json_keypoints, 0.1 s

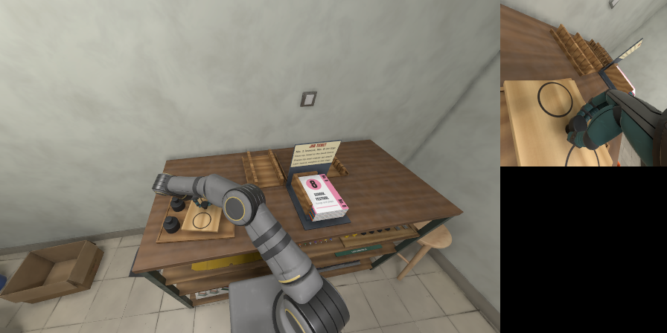R 483 266 84, 0 0 -100, 26 -97 0, 25, tips 13 17 104, 18 54 105, 4 54 106. Base. Camera 23 146 695, 73 -13 -67, -17 -99 0
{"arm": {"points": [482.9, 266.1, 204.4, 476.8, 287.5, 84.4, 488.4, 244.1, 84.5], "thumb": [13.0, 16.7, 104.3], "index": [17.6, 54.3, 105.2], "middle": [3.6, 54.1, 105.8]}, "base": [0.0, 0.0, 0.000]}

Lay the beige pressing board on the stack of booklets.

{"arm": {"points": [481.0, 232.1, 238.2, 476.7, 246.2, 118.2, 484.7, 217.2, 118.3], "thumb": [13.9, 30.1, 101.5], "index": [17.0, 45.7, 102.7], "middle": [4.1, 48.7, 104.0]}, "base": [0.1, -0.1, 0.000]}
